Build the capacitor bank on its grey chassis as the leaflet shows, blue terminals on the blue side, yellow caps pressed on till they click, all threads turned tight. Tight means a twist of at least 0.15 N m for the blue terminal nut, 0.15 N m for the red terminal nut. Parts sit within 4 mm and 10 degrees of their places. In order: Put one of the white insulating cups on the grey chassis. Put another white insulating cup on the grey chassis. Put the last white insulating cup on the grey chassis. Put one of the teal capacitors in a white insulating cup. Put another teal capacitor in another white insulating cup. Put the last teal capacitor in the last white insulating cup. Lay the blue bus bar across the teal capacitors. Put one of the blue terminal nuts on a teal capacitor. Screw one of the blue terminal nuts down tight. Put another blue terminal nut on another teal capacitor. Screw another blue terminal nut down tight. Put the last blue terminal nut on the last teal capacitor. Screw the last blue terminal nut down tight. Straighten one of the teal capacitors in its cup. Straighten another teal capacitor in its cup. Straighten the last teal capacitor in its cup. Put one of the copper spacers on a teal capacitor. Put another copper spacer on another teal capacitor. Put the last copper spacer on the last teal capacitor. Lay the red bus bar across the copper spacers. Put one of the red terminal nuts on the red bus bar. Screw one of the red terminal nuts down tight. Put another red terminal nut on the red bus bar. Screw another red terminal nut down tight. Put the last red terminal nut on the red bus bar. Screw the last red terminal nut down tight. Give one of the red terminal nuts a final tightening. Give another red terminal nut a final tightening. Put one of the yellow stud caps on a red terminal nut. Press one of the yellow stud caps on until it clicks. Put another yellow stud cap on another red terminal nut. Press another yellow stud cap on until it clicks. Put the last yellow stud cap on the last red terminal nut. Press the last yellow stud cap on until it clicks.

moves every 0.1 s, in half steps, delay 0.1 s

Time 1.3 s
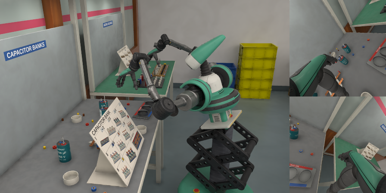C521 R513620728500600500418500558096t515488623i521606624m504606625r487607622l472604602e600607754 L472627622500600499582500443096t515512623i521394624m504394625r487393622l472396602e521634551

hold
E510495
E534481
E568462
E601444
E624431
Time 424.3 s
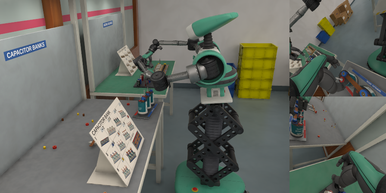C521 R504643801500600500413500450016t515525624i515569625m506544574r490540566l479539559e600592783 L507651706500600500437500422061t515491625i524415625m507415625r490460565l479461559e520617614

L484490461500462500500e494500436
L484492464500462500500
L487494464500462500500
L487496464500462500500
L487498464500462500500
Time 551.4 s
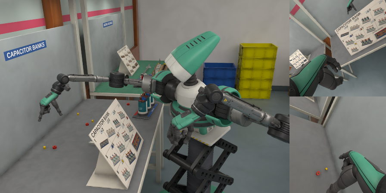C521 R366652573500600500420500439072t515487623i515606624m506543574r490540566l479539559e455618633 L531627458500600500600500497020t515471624i524435625m506436625r490460566l479461559e628619463

hold
R503520494t500503501i500497501
R504546488t500508502i500492502
R504576484500498500500t500512501i500489501
R504594482t500511500i500488500
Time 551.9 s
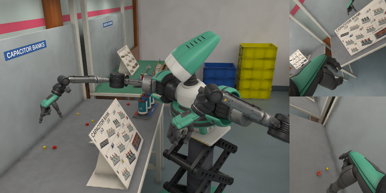C521 R367658572500600500421500439063t515493625i515599625m506543574r490540566l479539559e455621633 L531627459500600500600500497020t515471624i524435625m506436625r490460566l479461559e628619463

R507604481500498500500t500510500i500489500
R507600481500498500500t500511500i500487500
R506580483500496500500t500513500i500487500
R506556487t500511500i500488500e499512494
R503528494t500510500i500495500
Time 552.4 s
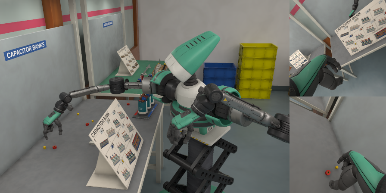C521 R368680568500600500422500438037t515510625i515581625m506543574r490540566l479539559e454628633 L530627459500600500600500497020t515471624i524435625m506436625r490460566l479461559e628619463

R500510498t500508500i500495500
R500500500t500500499i500496500
Rt500504499i500490499m500500498r500501498l500500498
Rt500499500i499500500m499500500r500501500l501500500
R498504502500496500500t500506500i500497500m500500499r500500499
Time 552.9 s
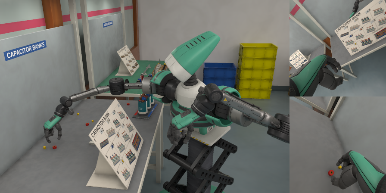C521 R368684567500600500422500437020t515520624i515568625m506543573r490541565l479539558e454629632 L531627459500600500600500497020t515471624i524435625m506436625r490460566l479461559e628619463

R497512504500490500500t500501500i500504500m500500501r500500501l500500501
R497516504500488500500i500502500
R498518502500486502500r500500501
R498518500500486502500
R500520500500486500500
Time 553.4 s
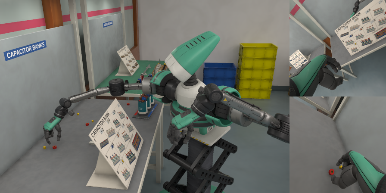C521 R368687567500600500427500431020t515522624i515571625m506543574r490541566l479539559e454630631 L530627459500600500600500497020t515471624i524435625m506436625r490460566l479461559e628619463

R500520502500490500500
R500522502502492500500
R500526500
R500524498500498500500
R500518500
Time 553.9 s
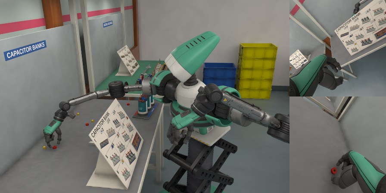C521 R368693567500600501434500425021t515522624i515572625m506543574r490540566l479539559e454634628 L531627459500600500600500497020t515471624i524435625m506436625r490460566l479461559e628619463

hold
hold
Rt500502500i500498500
Rt500504500i500496500
Ri500496500
Rt500503500i500495500
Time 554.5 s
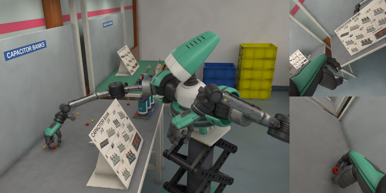C521 R368695567500600500434500425016t515525624i515568625m506543574r490540566l479539559e454634628 L531627459500600500600500497020t515471624i524435625m506436625r490460566l479461559e628619463

Rt500503500i500495500
Ri500495500
Rt499503500i500495500
Rt499503500i500495500
Rt500501500
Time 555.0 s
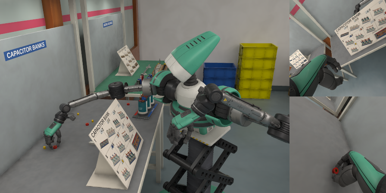C521 R368695567500600500434500425010t515528624i515562626m506543574r490540566l479539559e454634628 L531627459500600500600500497020t515471624i524435625m506436625r490460566l479461559e628619463

Rt501503499i501496498r500500499
Rt501508498i501492497m500500497r500500497l500500498
Rt501512497i501490496l501500497
Ri501491497m500500497r500500497
Ri501490497m500500497r500500497l501501497
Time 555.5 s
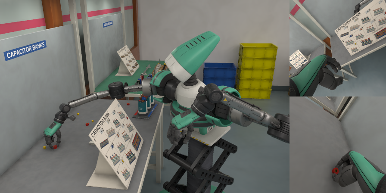C521 R368695567500600500434500425008t515528624i516560625m506544571r490540563l479539557e454634628 L531627459500600500600500497020t515471624i524435625m506436625r490460566l479461559e628619463

Rm500500497r500500497
Rm500500497r500500497l500500498
Rm500500497r500500497l500500498
hold
Rt502511497m500500497r500501497l500501498
R502494500
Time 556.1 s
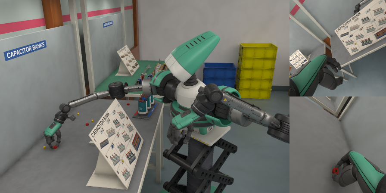C521 R368695567500600500434500425008t515529624i516560625m506544567r490540558l479540553e454634628 L531627459500600500600500497020t515471624i524435625m506436625r490460566l479461559e628619463

R502474500m500500497
R502452500500498500500m500501498r499501499l500501499
R515434494500496500500
R532428488500494500500
R551422479500490500500e509466540
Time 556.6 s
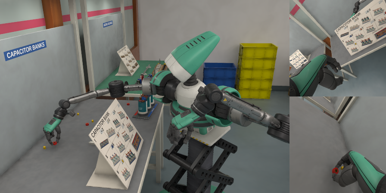C521 R369687567500600500435500424008t515529624i516560625m507545563r490542556l478542551e454632630 L530627459500600500600500497020t515471624i524435625m506436625r490460566l479461559e628619463

R562420474500488500500
R570422471500486500500
R575424469500486498500
R575424468500486498500
R575422468500486498500
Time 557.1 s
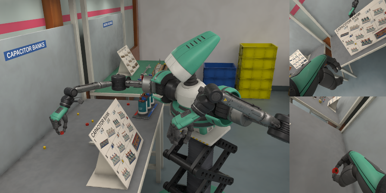C521 R384667561499600500442500418008t515529624i516560625m507545563r490542556l478542551e457625640 L531627459500600500600500497020t515471624i524435625m506436625r490460566l479461559e628619463

R575424468500486498500
R575426468500486498500
R575430468500486500500
R573438469500488500500e503478504
R562458474500490498500
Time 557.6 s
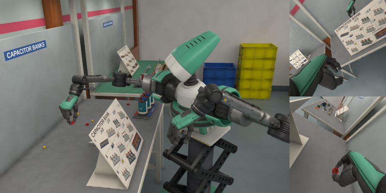C521 R403648553499600500452500412008t515529624i516560625m507545563r490542556l478542551e458620643 L531627459500600500600500497020t515471624i524435625m506436625r490460566l479461559e628619463

R549480480500494498500
R528492490
R510498497
hold
hold
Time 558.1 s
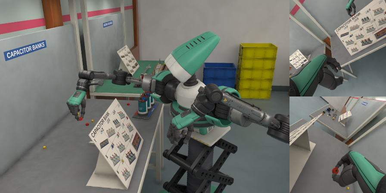C521 R413643549499600500457500410008t515529624i516560625m507545563r490542556l478542551e458618643 L531627459500600500600500497020t515471624i524435625m506436625r490460566l479461559e628619463

R500498500 L500498500
R500484500e499508494 L502484502e500492500
R502464502e498514486 L504466503498500502500e496484499
R502448502498500502500e499510480 L504450503e488480496
R502448502e501500478 L504450503e486476496
R500458500e503496478 L502458500e486476498
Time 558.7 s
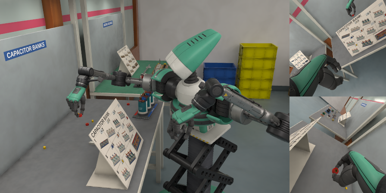C521 R414636549499600500457499410008t515529624i516560625m507545563r490542556l478542551e458620641 L531621459499600499600501497020t515471624i524435625m506436625r490460566l479461559e627617463

R498470500e503498476 L498468498e486482498
R496486497502500498500e507504477 L497484496502500498500e488490500
R496500497e505512480 L496496497e490502501
Re502512488
L500504500
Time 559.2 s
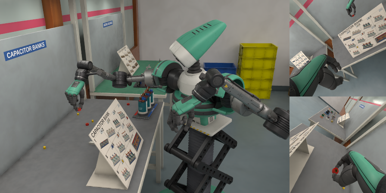C521 R413629548500600500457500410008t515529624i516560625m507545563r490542556l478542551e459620635 L531614459500600500600500497020t515471624i524435625m506436625r490460566l479461559e624613463

hold
hold
B497499496
B489497485
B477493469
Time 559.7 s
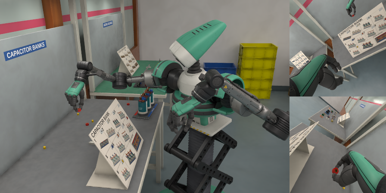C521 R413630550500600501456500410008t515529624i516560625m507545563r490542556l478542551e461621638 L530615459500600500600500497020t515471624i524435625m506436625r490460566l479461559e622614463

B465490452
B455487439
B448486431
B445485427
B446486427
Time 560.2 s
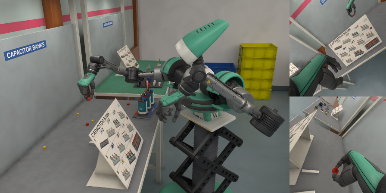C521 R423630599500600500440500420008t515529624i516560625m507545563r490542556l478542551e489621679 L520614488500600500597500477020t515471624i524435625m506436625r490460566l479461559e610614474

B451487432
B457488441
B467490454
B478493469
B491496485
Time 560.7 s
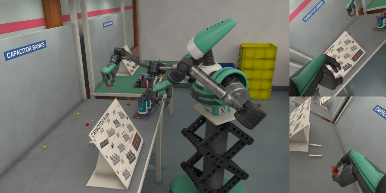C521 R445630649499600500424499435008t515529624i516560625m507545563r490542556l478542551e522621710 L516614519500600500591500458020t515471624i524435625m506436625r490460566l479461559e602614486

B500494488
B505485478
B507473461
B508462446
B509455435
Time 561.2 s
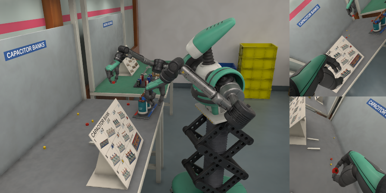C521 R445630663500600501420501440008t515529624i516560625m507545563r490542556l478542551e525621720 L507615529500600501587501451020t515471624i524435625m506436625r490460566l479461559e591614491

B509450428
B510449426
B510451428
B509456435
B507464445
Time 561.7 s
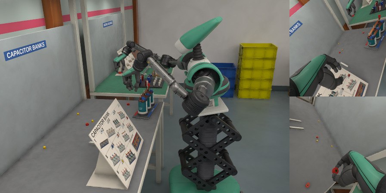C521 R454630732500600500407500464008t515529624i516560625m507545563r490542556l478542551e548621767 L478615586500600500571500430020t515471624i524435625m506436625r490460566l479461559e545614529

B506473460
B504485476
hold
hold
hold
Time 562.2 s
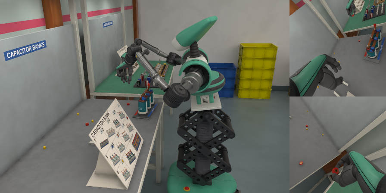C521 R462630756500600500404500474008t515529624i516560625m507545563r490542556l478542551e557621778 L471614609500600500564500423020t515471624i524435625m506436625r490460566l479461559e535614541

hold
hold
R510502478
R521504445
R530508413
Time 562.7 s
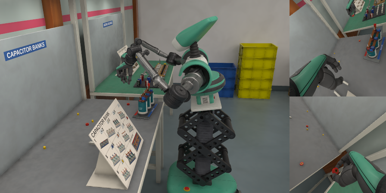C521 R462630754500600500404500474008t515529624i516560625m507545563r490542556l478542551e557621778 L471614608500600500564500423020t515471624i524435625m506436625r490460566l479461559e535614541

R535512397
R540516391
R540518391
R540518391499500498500
R538518389
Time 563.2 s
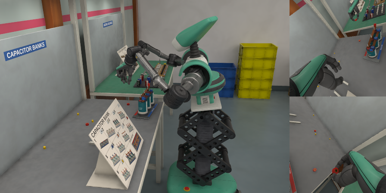C521 R472634726500600501404500474008t515529624i516560625m507545563r490542556l478542551e556625776 L471615608500600500564500423020t515471624i524435625m506436625r490460566l479461559e535614541

R540518388499502498500e467510478
R540518391e461508473
R540518391e455510467
R540522391e450514459
R538522389e446514451
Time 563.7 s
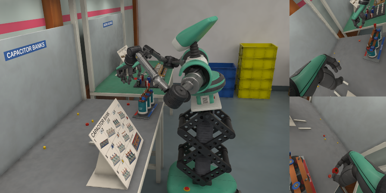C521 R481638701500600500403500475008t515529624i516560625m507545563r490542556l478542551e548627771 L471615608500600500564500423020t515471624i524435625m506436625r490460566l479461559e535614541

R538524392499500498500e445514444
R536528399e450514443
R531530411
R521534442
R512534471
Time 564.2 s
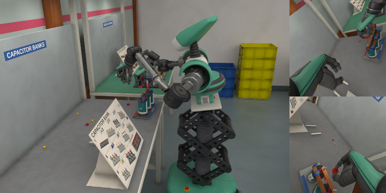C521 R491646673500600500403500475008t515529624i516560625m507545563r490542556l478542551e534631755 L471615608500600500564500423020t515471624i524435625m506436625r490460566l479461559e535613541

R503522492
R502508499
Rt500511497i502491497r500501499
hold
hold
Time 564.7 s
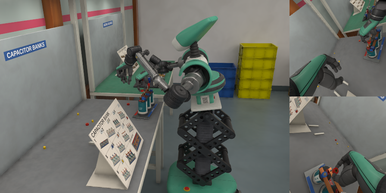C521 R492650671500600500403500475008t515529624i516561625m507545563r490542556l478542551e534633755 L471615608500600500564500423020t515471624i524435625m506436625r490460566l479461559e535613541

hold
R498500501
R494504500
R492506499
R490506498
